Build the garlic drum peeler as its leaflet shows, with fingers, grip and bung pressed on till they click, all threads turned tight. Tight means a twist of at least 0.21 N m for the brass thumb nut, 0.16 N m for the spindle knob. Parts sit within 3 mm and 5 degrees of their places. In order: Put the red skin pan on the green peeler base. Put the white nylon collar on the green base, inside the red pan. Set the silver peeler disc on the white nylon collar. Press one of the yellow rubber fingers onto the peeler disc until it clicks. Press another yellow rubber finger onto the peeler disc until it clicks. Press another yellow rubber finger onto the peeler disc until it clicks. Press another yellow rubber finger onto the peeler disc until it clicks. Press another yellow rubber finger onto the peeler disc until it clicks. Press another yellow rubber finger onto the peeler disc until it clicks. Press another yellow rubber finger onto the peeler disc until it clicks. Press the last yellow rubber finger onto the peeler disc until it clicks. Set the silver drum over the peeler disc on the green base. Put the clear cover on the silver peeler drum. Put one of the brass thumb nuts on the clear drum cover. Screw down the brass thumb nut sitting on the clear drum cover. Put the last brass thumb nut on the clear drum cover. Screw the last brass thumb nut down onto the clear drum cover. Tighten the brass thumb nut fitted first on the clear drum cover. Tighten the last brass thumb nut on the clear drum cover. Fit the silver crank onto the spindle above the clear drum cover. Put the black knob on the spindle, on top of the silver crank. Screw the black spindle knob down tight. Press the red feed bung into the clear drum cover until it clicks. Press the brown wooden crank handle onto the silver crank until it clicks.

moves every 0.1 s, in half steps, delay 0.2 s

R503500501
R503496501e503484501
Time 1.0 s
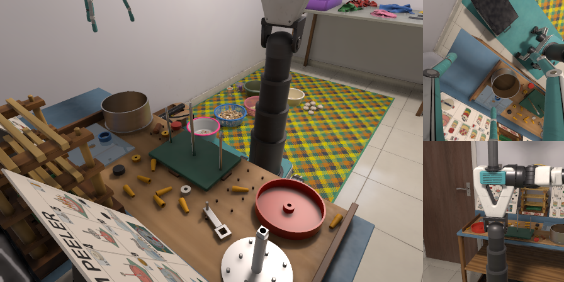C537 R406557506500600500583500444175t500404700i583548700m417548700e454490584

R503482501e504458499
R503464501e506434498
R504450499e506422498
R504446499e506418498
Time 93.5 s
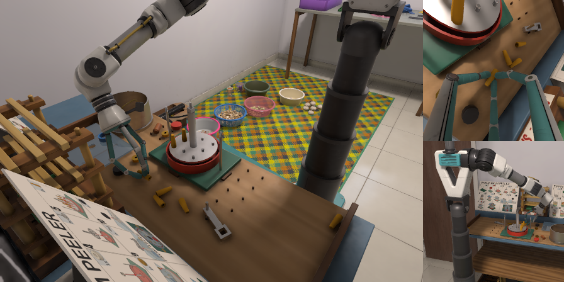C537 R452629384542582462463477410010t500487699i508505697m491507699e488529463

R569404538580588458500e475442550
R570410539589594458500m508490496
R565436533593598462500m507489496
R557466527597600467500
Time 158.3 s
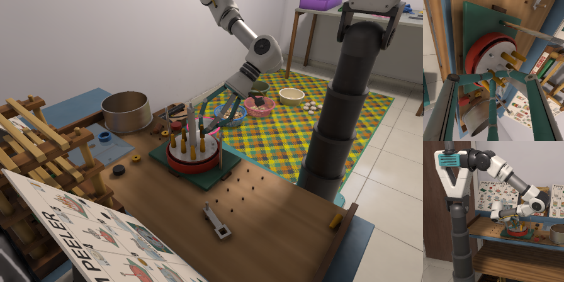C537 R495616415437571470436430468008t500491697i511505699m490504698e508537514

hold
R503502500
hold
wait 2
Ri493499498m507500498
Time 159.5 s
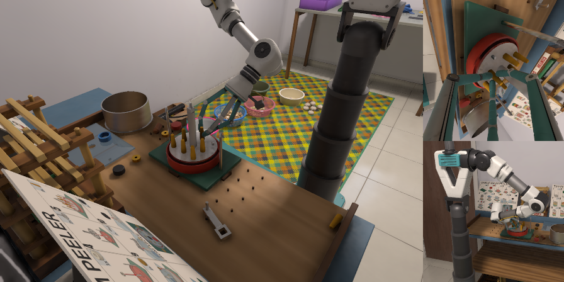C537 R495618415436571470437430468011t500490697i513505699m488504698e509537514

Rt500496501i502502500m497503500
Rt500495502i502502501m497503501
R501498499501500499500t500495502i502502501
R499494499503500495500
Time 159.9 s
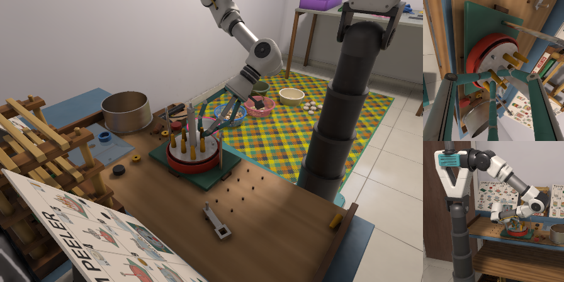C537 R495618415436571470437430468017t500487697i515507699m486507698e509537514

R493480495514496479500t500498501i500501500
R485466492525492464500i500501500m499501500
R479454489532488449500e430416488
R481452488537486440500e423410478
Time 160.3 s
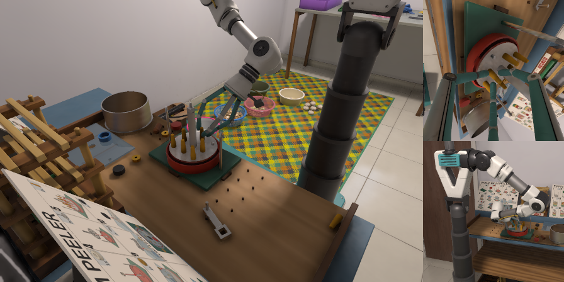C537 R495617415439574471434433466024t500482699i517509700m484509699e507536514

R482460489539484433500
R486472491539484430500
R493484493535484437500
R497492494525488448500
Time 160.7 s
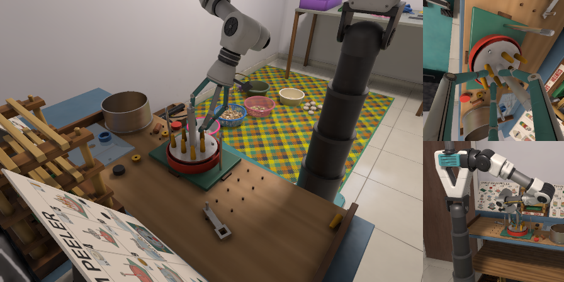C537 R493611414466593484422463450026t500481700i517509700m483509699e496524511

R502496496517492466500
hold
hold
hold
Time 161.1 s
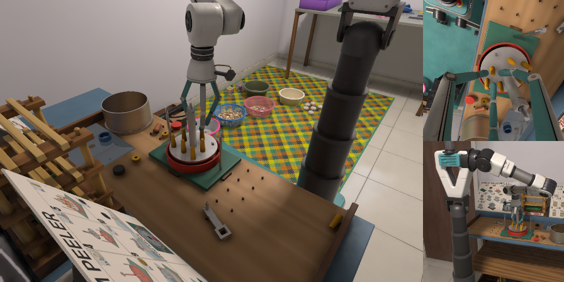C537 R493610414497600498419496441026t500481700i517509700m483509699e490520504

hold
hold
R503500500t500506500i495497500m504498500
hold
R504498499t500506500i495497500m504498500
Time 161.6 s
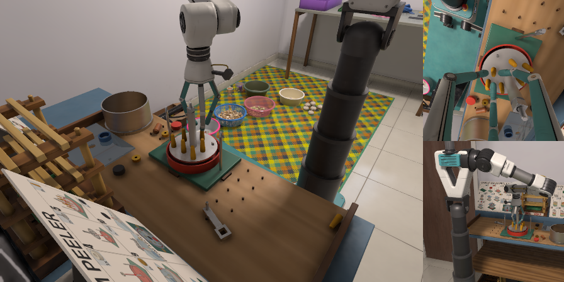C537 R493610414500600500420500440025t500481700i516509700m483509699e490520503

Rt500506500i495497500m504498500
R504502499t500506500i495497500m504498500
R503504500t500506500i495497500m504498500
R503506500t500506500i495497500m504498500
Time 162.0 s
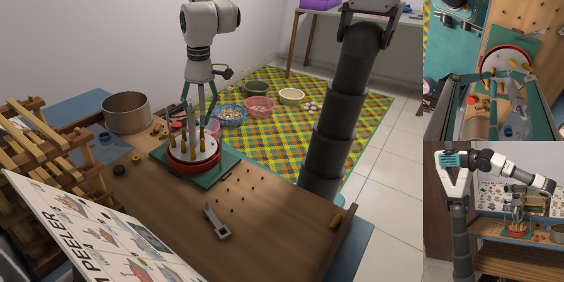C537 R493609414500600500420500440009t500491700i509505700m489506699e490520503

Ri495497500m504498500
R503508500m504498500
R504510502m504497500
R503514503m505497500
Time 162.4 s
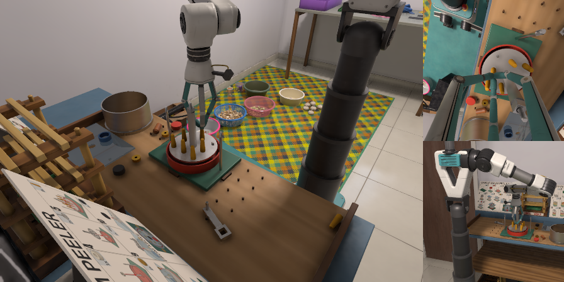C537 R493610414500600500420500440000t500495700i505504701m493504700e490520503

R503516503t500509496i489493495m508495496
R503520503t500518492i478487489m519489490
R504522504t500512495i485490493m512493494
Rt500509497i488492495m509494496
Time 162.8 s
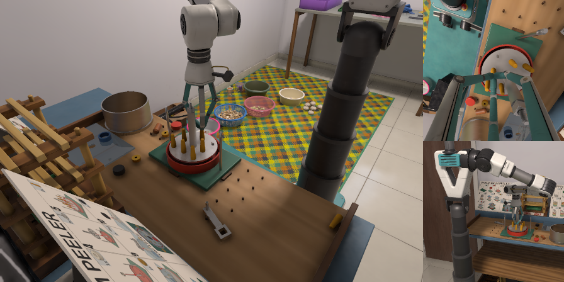C537 R493611414499600500420500440000t500496700i505504701m494504700e490520503

hold
hold
R503514503
R503508503t500504498i493495496m505497497
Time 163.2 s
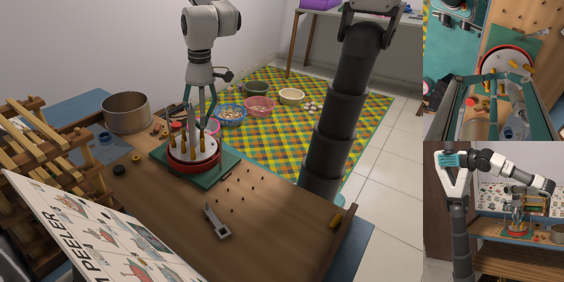C537 R494611414499600500420499440000t500496699i505504701m494504699e490521503

R507496499t500494500i503500498m497501499
R516484494t500496500i501499499m500499500
R539474481499498499500t500491501i506502500m495502501
R566470465t500489501i510506501m491505501
R599476449500494500500t500485500i514508500m487508500
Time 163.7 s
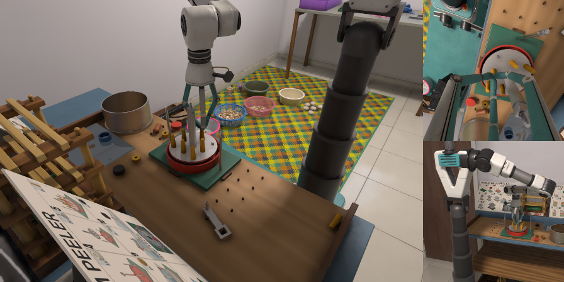C537 R494611414500600500420500440003t500492699i506504699m493504699e490521503

R624482434500494500500t500484500i515509500m485509500
R640486425500492500500t500484500i515509500m485509500e516570413
R647488424500492500500t500488500i511507500m488507500e522574402
R649490423500492500500e530574393
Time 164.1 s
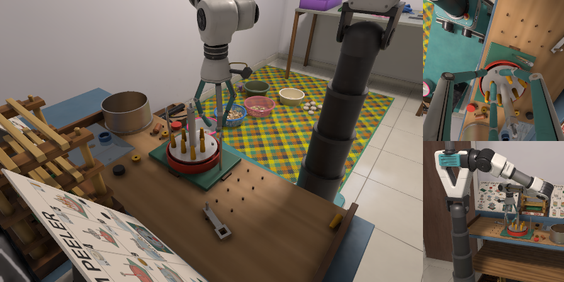C537 R507606407500600500421500439036t500475700i521512699m479512699e491527496

R646492423500490500500m498501500e537574386
R640504420500486500500i501500500e545570382
R630520418499482499500e550560382
R617540411499476499500
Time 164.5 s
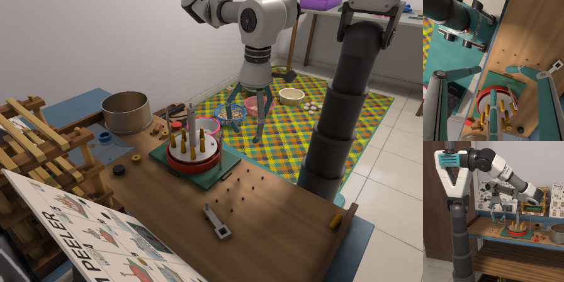C537 R531604394500600500424500435062t500463700i532519699m467519699e496541478

R604554404496468498500
R595558393495462497500
R590554384490460495500
R587550379489460494500
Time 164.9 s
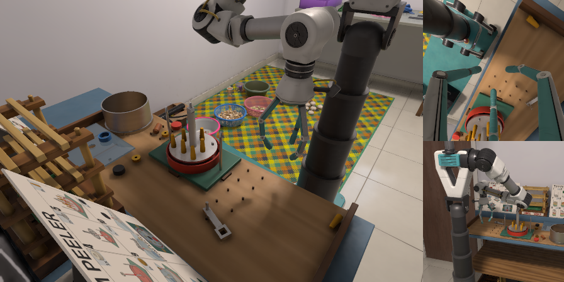C537 R551609380501600500433500426062t500463700i532519699m468519699e505550458

R587546376488460492500e545502400
R582542378485460492500e543496405
R577538388486462494500e541492414
R560530411488470495500
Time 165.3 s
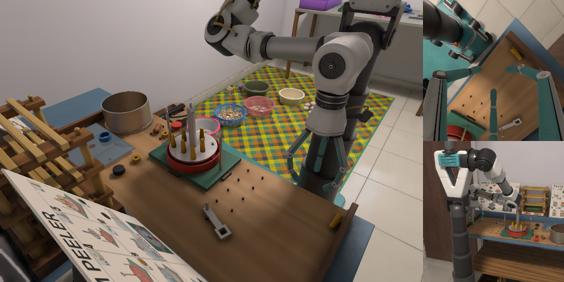C537 R565618360505600496451498413062t500463700i532519699m468519699e514554440

R544520436490480495500
R525512464
R514506485496494498500
hold
